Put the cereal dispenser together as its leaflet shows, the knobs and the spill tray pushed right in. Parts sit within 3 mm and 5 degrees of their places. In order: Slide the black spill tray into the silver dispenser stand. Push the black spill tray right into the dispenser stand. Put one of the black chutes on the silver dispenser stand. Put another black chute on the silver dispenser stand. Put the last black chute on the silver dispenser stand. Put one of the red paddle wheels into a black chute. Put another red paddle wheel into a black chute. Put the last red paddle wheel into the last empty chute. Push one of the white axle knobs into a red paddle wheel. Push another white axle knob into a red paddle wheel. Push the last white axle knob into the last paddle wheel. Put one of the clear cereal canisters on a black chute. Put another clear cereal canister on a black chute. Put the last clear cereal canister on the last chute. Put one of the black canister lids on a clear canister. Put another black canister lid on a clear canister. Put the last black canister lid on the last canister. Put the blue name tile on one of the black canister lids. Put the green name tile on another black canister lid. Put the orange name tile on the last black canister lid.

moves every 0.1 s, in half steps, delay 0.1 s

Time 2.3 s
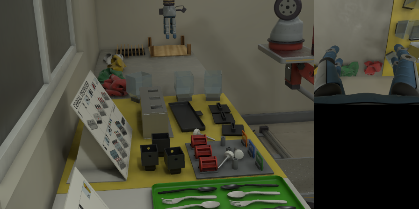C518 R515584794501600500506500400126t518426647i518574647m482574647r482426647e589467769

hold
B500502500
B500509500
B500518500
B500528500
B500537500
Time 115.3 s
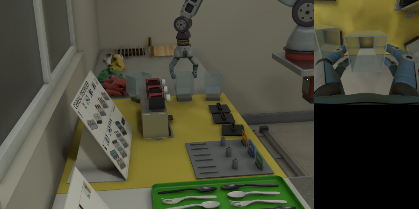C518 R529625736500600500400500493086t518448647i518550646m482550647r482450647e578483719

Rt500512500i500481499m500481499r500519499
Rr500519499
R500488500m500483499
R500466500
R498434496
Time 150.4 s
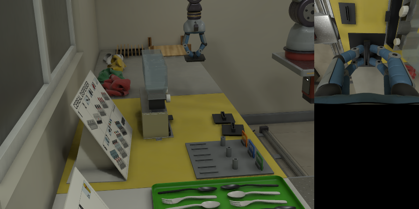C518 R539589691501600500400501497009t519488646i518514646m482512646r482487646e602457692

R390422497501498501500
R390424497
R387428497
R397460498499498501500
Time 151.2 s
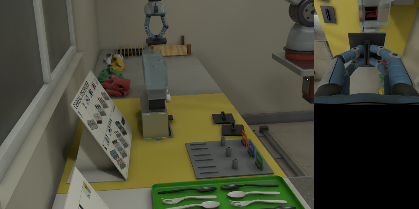C518 R496571691501600500400501494009t519488646i518514646m482512646r482487646e584472691

R500518500
R500506500
hold
hold
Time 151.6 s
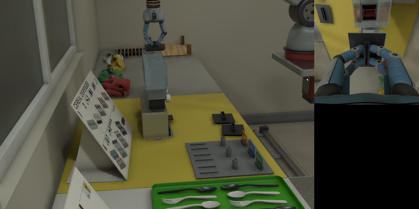C518 R496575690500600500400500494009t519488646i518514646m482512646r482487646e582474691

R492502500497498494500
R483504500493494490500
R479508502491494489500
R484508502491494489500
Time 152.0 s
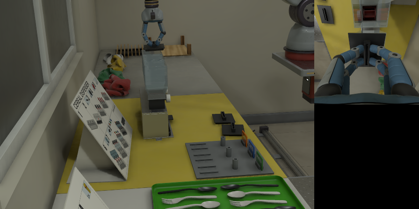C518 R494576690503600498400503492009t519488646i518514646m482512646r482487646e579477692

R487510502
R490512504
R497508503503500503500
R499506501504500507500
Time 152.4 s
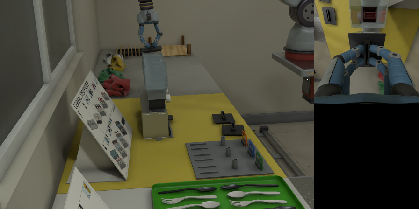C518 R492577691509599494401508489009t519488646i518514646m482512646r482487646e575482693

R501504499506500508500
R501508499507500510500i500481491m500482492
R504510496506500508500
R506508494503500506500
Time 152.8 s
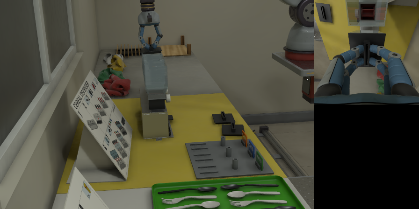C518 R491579691504600498401503490009t519488646i518514646m482512646r482487646e576480692

hold
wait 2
Rt500510496i500486494m500486494r500514494
Rt500503499i500495499m500495499r500505499
Rt500499500i500501500m500501500r500499500
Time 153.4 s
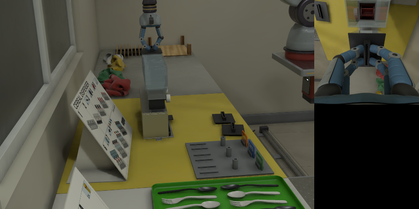C518 R492580690501600499401501490009t519488646i518514646m482512646r482487646e577479692

hold
Rt500500499
Rt500499500i500501500m500501500r500499500
Rt500497500i500503500m500503500r500497500
Rt500493500i500506500m500507500r500494500
Rm500506500
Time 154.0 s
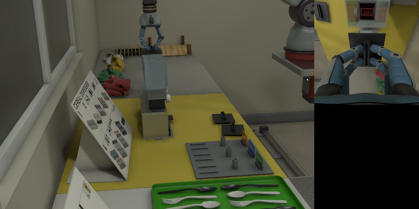C518 R492580690501600499401501490015t519485646i518516646m482515646r482484646e577479692

Ri500503500r500497500
R500496500
R501478499
R508458497
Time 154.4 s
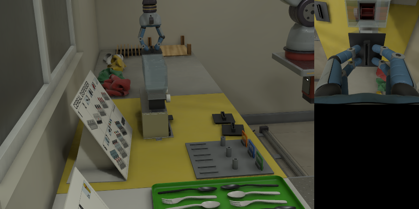C518 R492580690501600499401501490026t519479646i518521646m482521646r482479646e577479692

R539460485500502500500
R574480471500504500500
R604506458501506501500
R615526455501506501500
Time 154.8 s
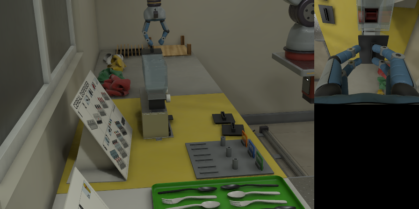C518 R497574689501600499400501491026t519479646i518521646m482521646r482479646e584471690

R619534453500506500500
R618536455499506499500
R618538455499506499500
R618542455500506500500
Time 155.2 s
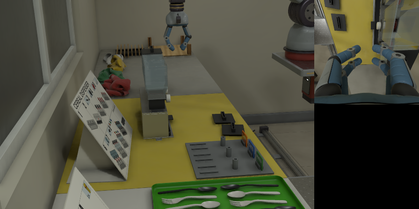C518 R523580678500600500400500495026t519479646i518521646m482521646r482479646e598460686

R614550456
R608560456501504499500
R598576461500506497500
R590588464
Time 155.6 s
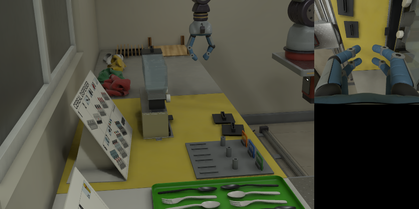C518 R546590669500600500400500499026t519479646i518521646m482521646r482479646e606456682

R576602470499504499500
R563612474
R546622483500502500500
R534624488
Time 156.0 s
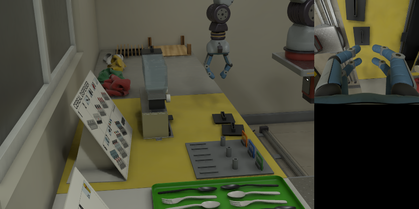C518 R561610663500600500400500502026t519479646i518521646m482521646r482479646e600461674

R521618492499502501500
R510606496
R504580498
R501554499
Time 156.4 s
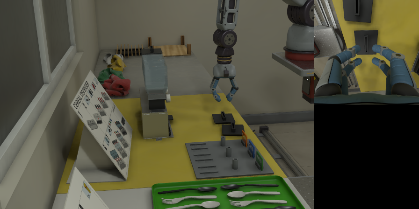C518 R567633661500600500400500503026t519479646i518521646m482521646r482479646e583478666

R500524500
hold
R500500500
hold
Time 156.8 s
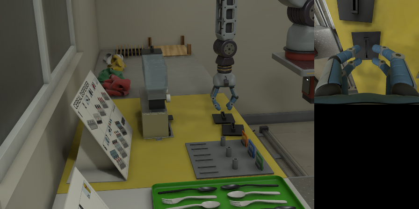C518 R567640661500600500400500503026t519479646i518521646m482521646r482479646e578484665

hold
R500522503
R500544503
R500550503
R501538501
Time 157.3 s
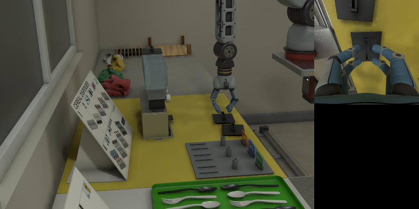C518 R567643661500600500400500503026t519479646i518521646m482521646r482479646e575488664

R501524501
R500510500
hold
hold
